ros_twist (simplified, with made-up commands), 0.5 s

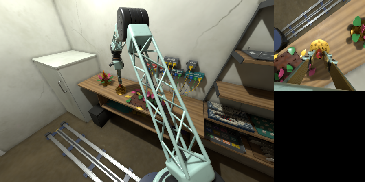R 971 59 153, -1 0 -100, 100 -1 -1, 35. Base. Head -20 37. Camera 62 181 682, 75 -27 -60, -34 -94 0

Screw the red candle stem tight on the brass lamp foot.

twist: {linear: {x: 0.000, y: 0.000, z: 0.000}, angular: {x: 0.00, y: 0.00, z: 0.01}}
gripper: {position: 0.020}
cmd_vel: {linear: {x: 0.000, y: 0.000}, angular: {z: 0.000}}
head: {pan: 0.00, tilt: 0.00}
